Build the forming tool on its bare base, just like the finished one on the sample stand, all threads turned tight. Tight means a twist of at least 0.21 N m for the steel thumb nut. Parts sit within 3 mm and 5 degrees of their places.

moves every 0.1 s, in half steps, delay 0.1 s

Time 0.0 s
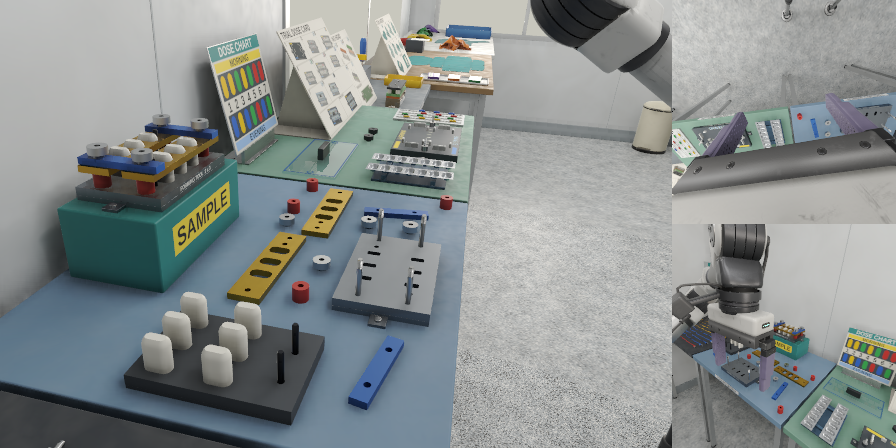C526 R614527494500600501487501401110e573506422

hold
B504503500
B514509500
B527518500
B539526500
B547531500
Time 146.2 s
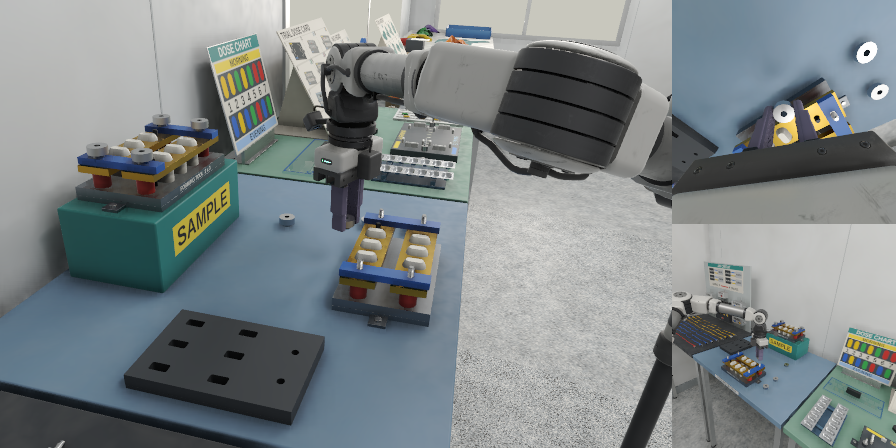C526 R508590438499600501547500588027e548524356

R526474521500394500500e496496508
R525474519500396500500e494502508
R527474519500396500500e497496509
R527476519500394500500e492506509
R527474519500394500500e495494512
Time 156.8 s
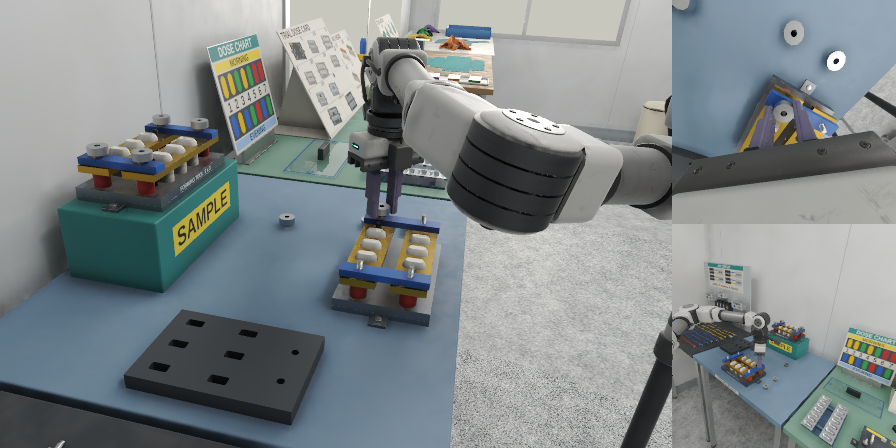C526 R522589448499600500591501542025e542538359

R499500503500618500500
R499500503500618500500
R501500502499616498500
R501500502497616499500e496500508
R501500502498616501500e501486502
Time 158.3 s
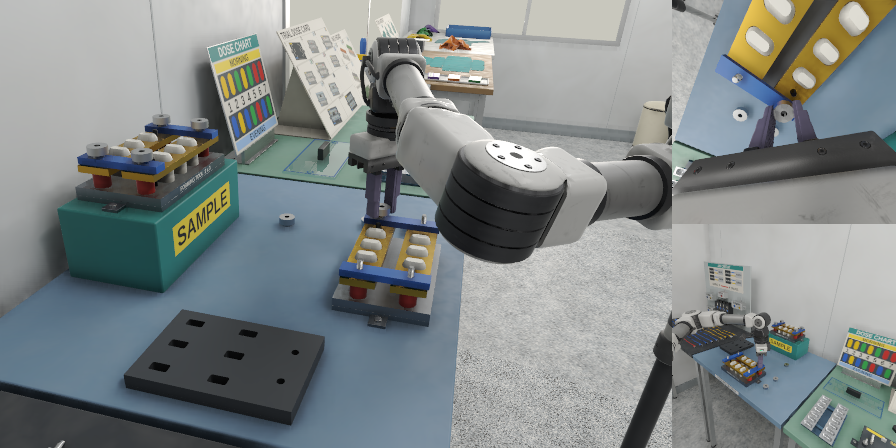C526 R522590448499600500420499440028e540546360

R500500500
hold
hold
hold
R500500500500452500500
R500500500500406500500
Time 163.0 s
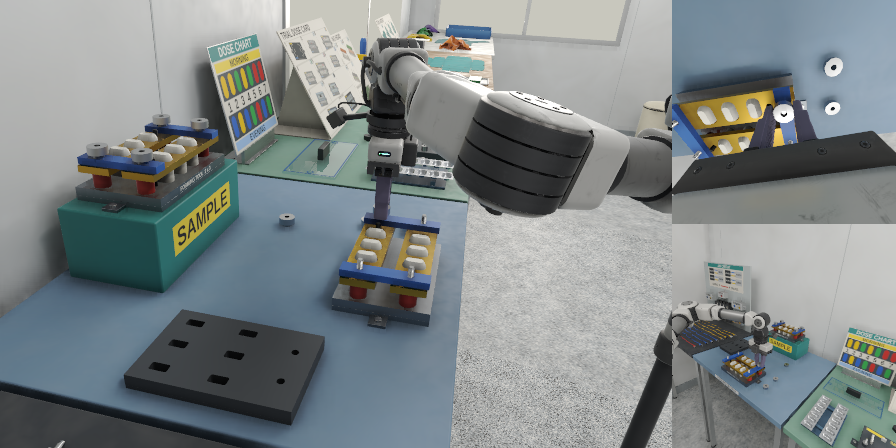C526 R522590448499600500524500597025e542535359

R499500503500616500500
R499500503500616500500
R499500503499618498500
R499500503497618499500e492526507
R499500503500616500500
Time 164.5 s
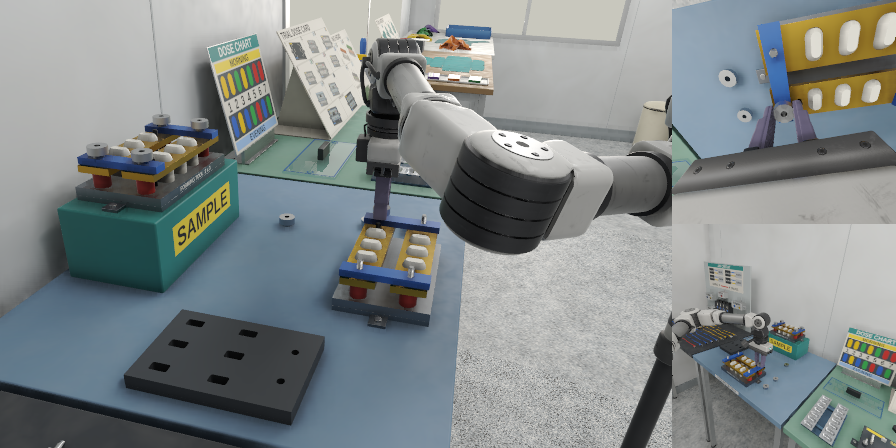C526 R522590448499600500476500403025e541544360

R501500502499610498510
R501500502500570500508
R501500502500528500500
hold
hold
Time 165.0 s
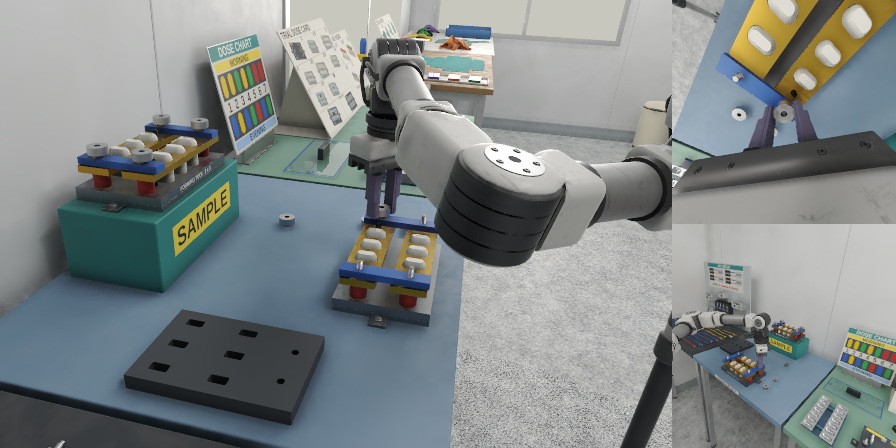C526 R522590448499600500423500436033e540547360

hold
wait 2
R499500498500454500500
R499500498500406500500
R500500500500384500500
R500500500501384502500
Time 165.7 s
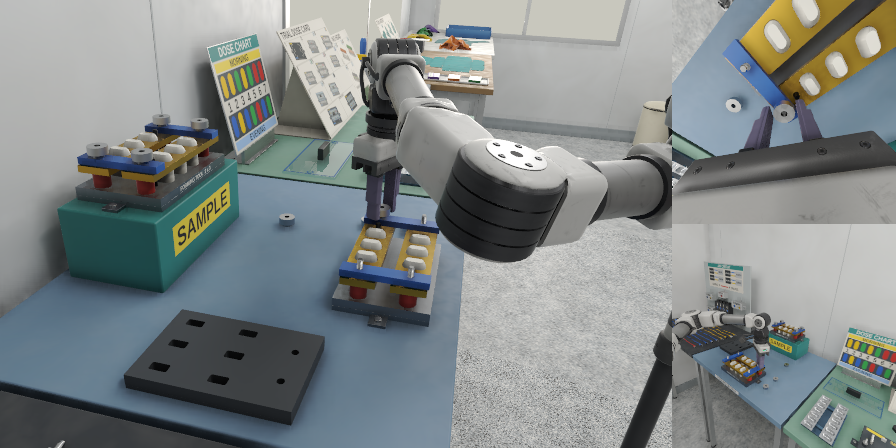C526 R522590448500600500447500415033e540545360

R500498500501384502500
R502500499500384500500
R500500500500384500500
R500500500500384500500
R500500500503384501500
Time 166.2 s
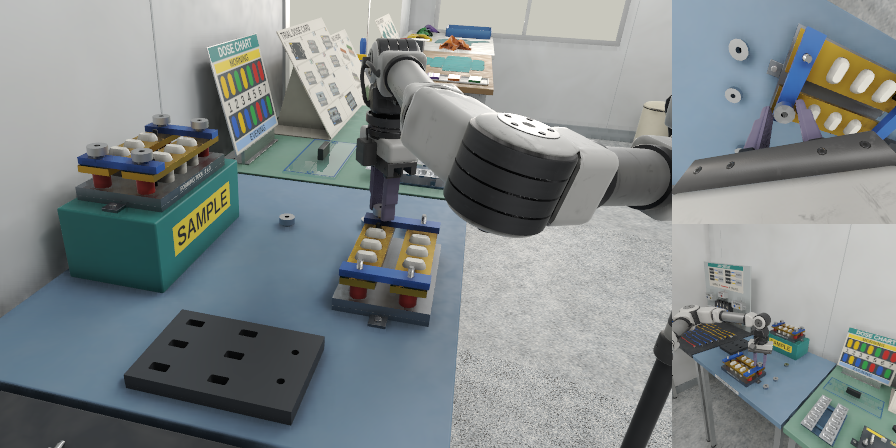C526 R522590448499600500547500412033e541539360

R500500500501384502500
R500500500501384502500
R500500500500384500500
R500500500502384499500
R500498500501384502500
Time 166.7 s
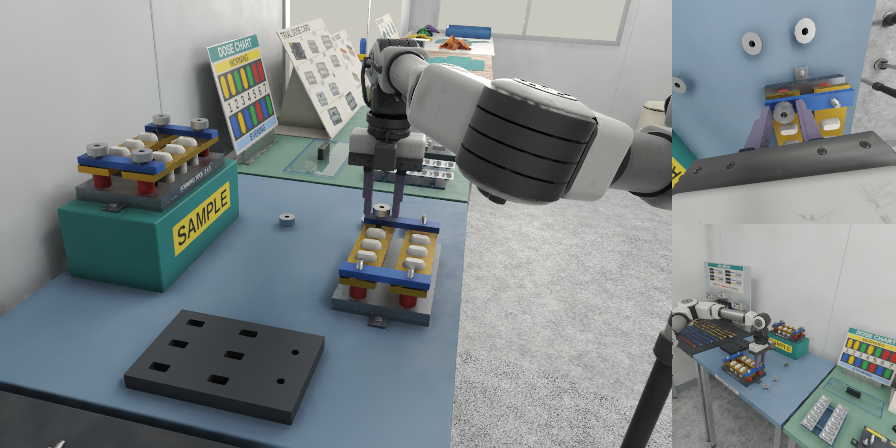C526 R522590448499600500600501496033e543531360

R500500500501384502500
R500500500500384500500e508472504
R500500500500384500500e505482503
R500500500500384500500e499502498
R500500500501384502500
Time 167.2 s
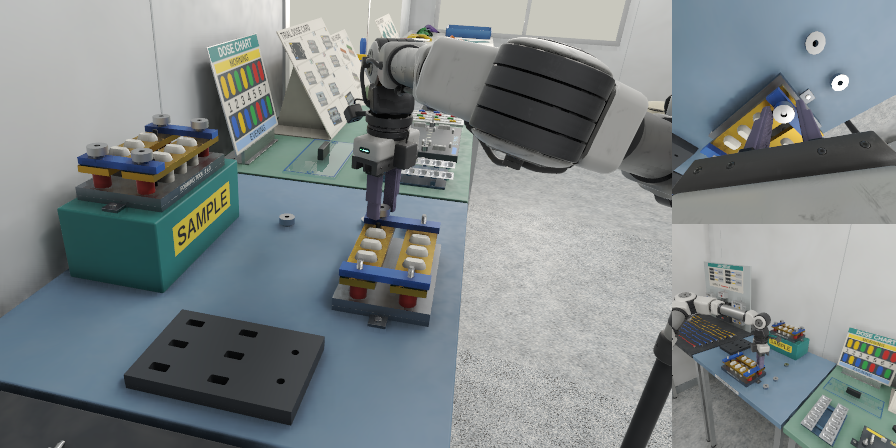C526 R522590448499600500553501585033e545524361

R500500500501382502500e499504498
R502500499501382502500e499506498
R500500500500384500500
R500500500500384500500e498502501
R500500500500384500500e498504501
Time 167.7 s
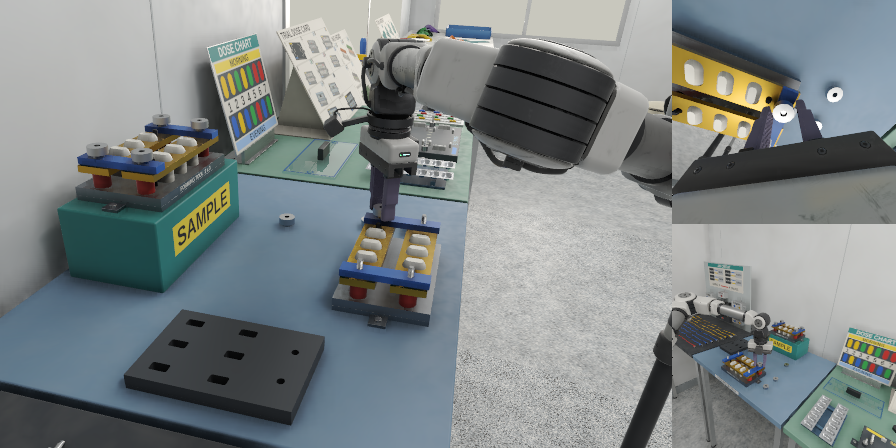C526 R522590448499600500453500588033e545524361

R500500500501384502500
R499500498500390500467
R500498500500424500500
R500500500500462500500
hold
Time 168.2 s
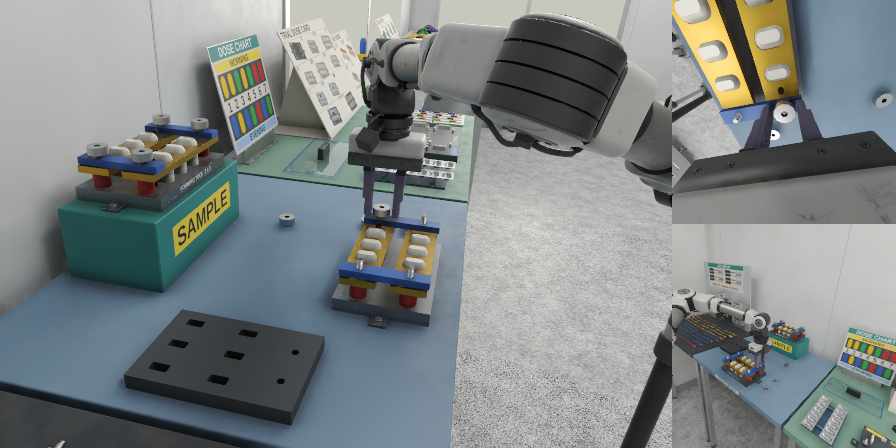C526 R522590448499600500401499514033e546520361

hold
R500500500500500500500
hold
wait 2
R500500500500548500500e492522496
R500500500500594500500
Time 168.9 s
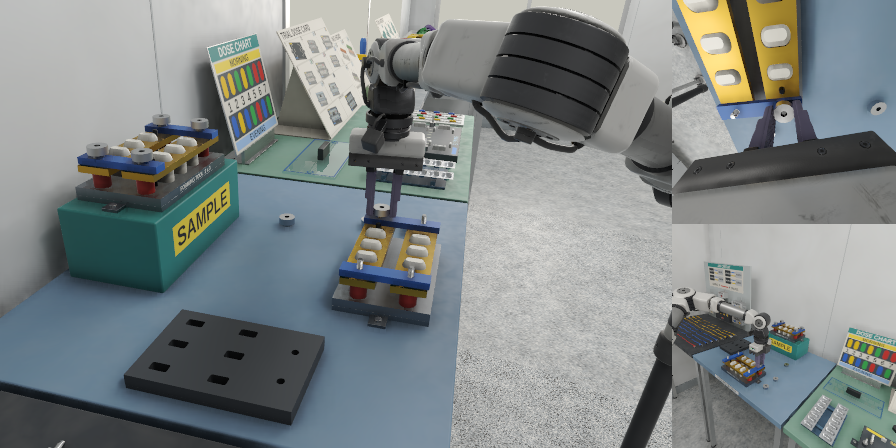C526 R522590448499600500401499511025e547519362

R500500500500614500500
R500500500499616498500
R500500500499616498500e489538497
R500500500499616498500
R500500500499616498500
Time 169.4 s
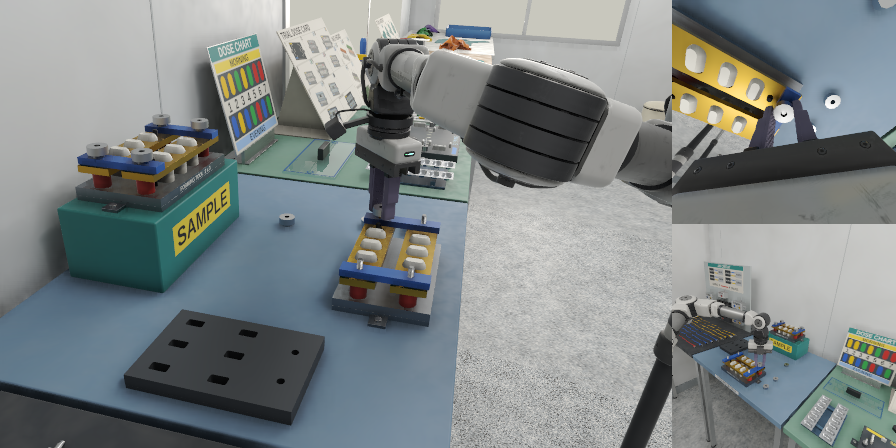C526 R522590448499600500458500591025e544528360

R500500500500616500500
R500500500500616500500
R499500503500616500500e490534503
R499500503500616500500
R499500503500616500500
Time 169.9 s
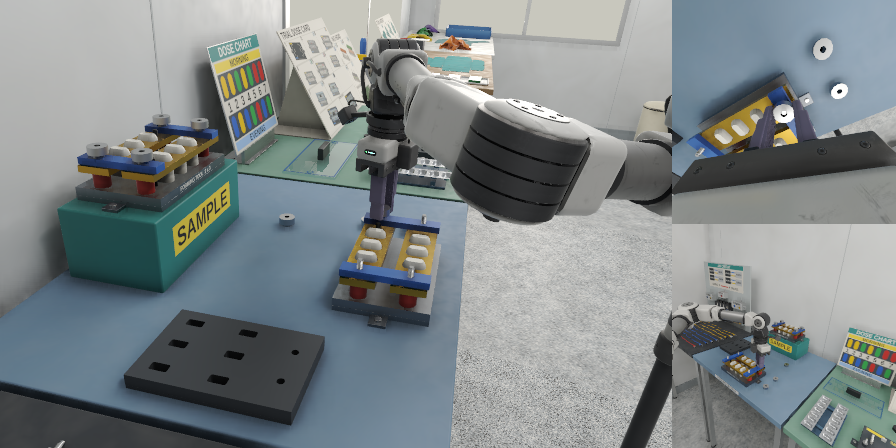C526 R522590448499600500557500582025e542536359

R501500502498618501500
R501500502497618499500
R501500502499616498500
R501500502499616498500e494528502
R501500502499616498500
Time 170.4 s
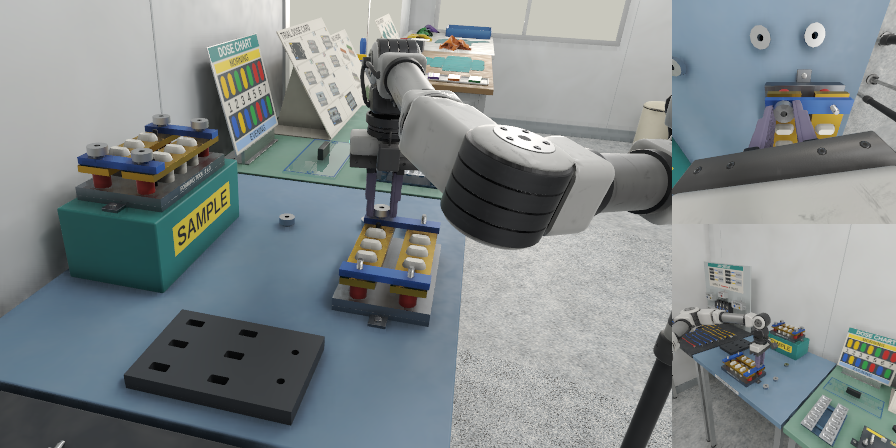C526 R522590448499600500600501491025e541542360

R501500502499616498500e499500503
R501500502499616498500e502484499
R501500502499618498500
R501500502499618498500
R501500502499616498500
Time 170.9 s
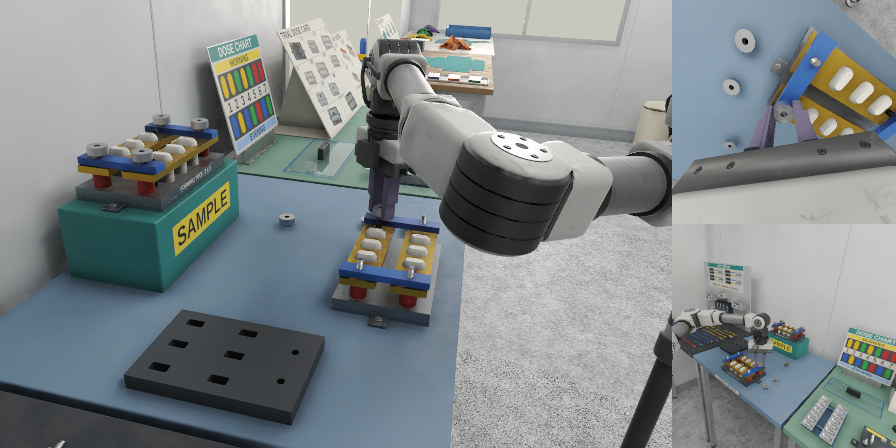C526 R522590448499600500542501409025e541544360

R501500502499616498500e501488502
R501500502497616499500
R501500502497616499500
R501500502497610499510
R501500502500570500508
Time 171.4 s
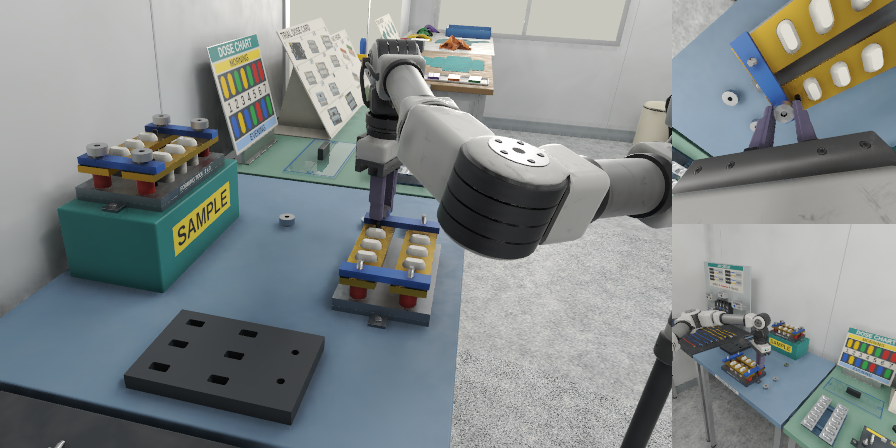C526 R522590448499600500443500418025e540545360

R501500502500528500500
hold
hold
hold
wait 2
R500500500500456500500
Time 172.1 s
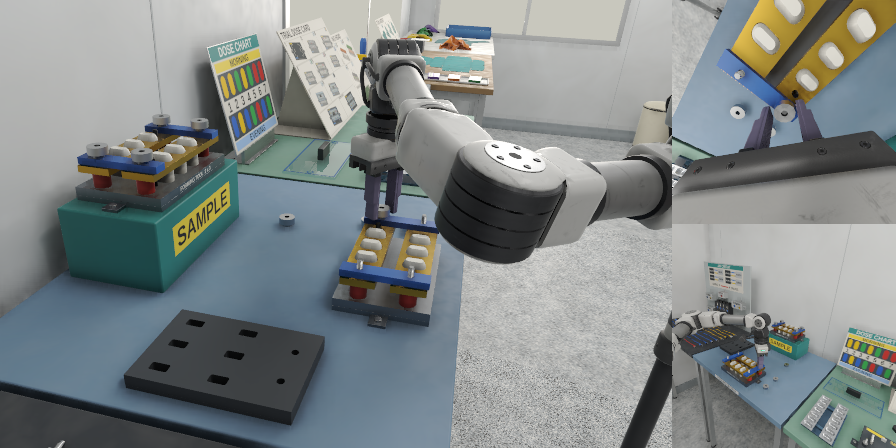C526 R522590448499600500427499432033e540546360

R500500500500414500500
R499500498500394500500
R500500500501394502500
R500500500501392502500
R500500500500392500500
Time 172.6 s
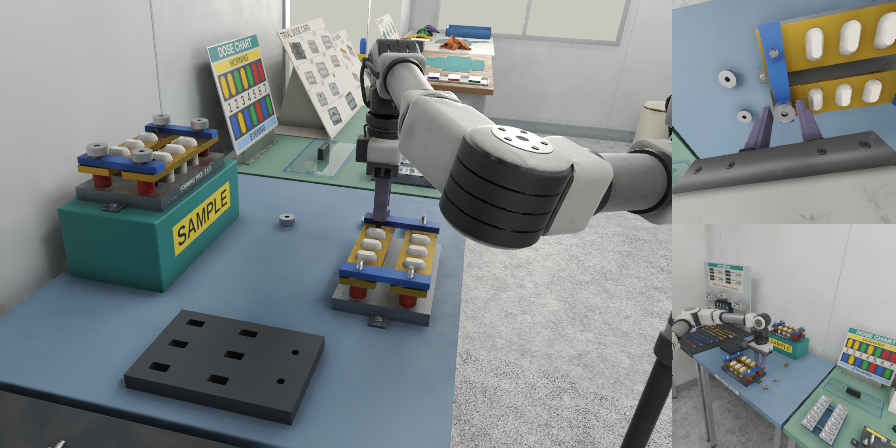C526 R522590448499600500495500400033e540542360

R499500498502392499500
R500500500501392502500
R500500500501392502500
R501500502500394500500
R500500500502394499500
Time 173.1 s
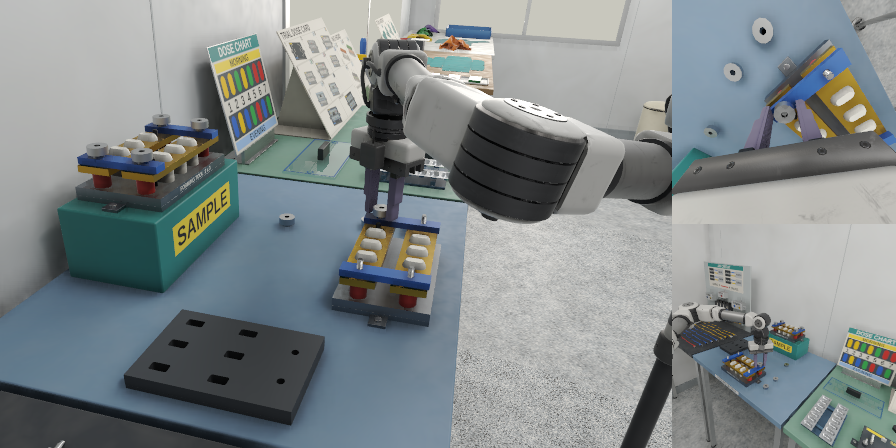C526 R522590448499600500580501440033e542536360

R500500500500392500500
R502500499500392500500
R500498500501392502500
R500498500501392502500
R500500500500394500500
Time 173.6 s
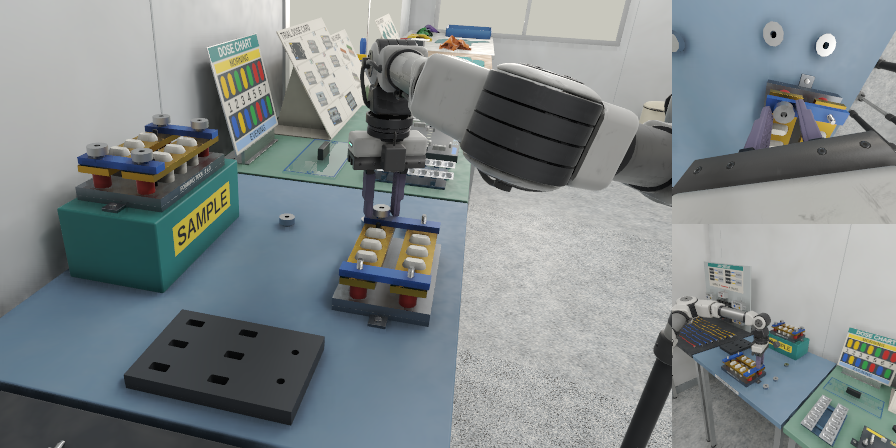C526 R522590448499600500595501532033e544529360

R500500500500394500500
R500500500501392502500e502496499
R500500500501392502500
R500500500500398500467
R500500500500430500500e503492501
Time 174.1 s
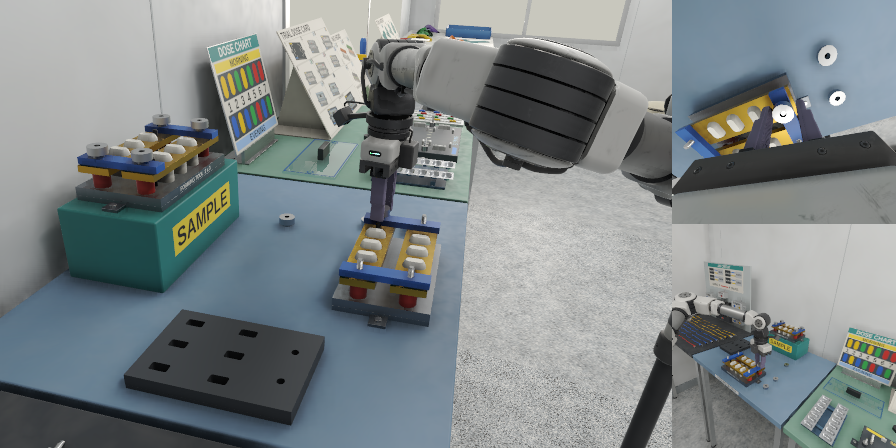C526 R522590448499600500528500596033e545524361

R500500500500466500500e497512497
R499500498500488500500
hold
hold
hold
hold
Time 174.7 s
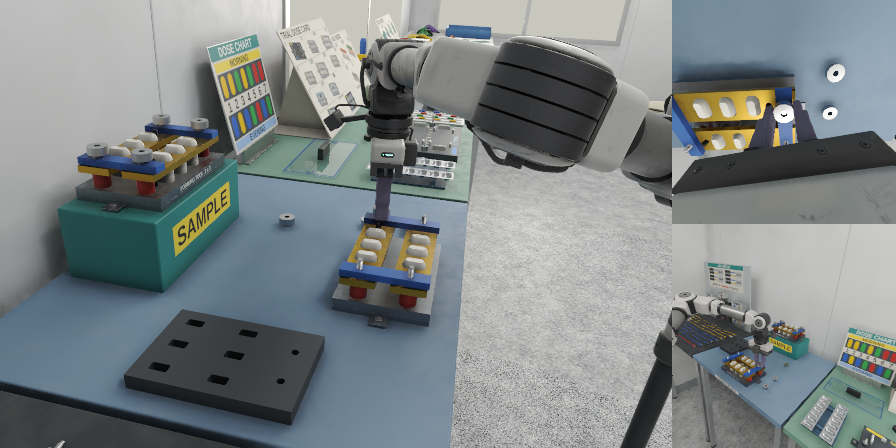C526 R522590448499600500503500600025e545524361

R501500502500544500500
R501500502500588500500
R501500502500608500500
R501500502500608500500
R501500502500608500500
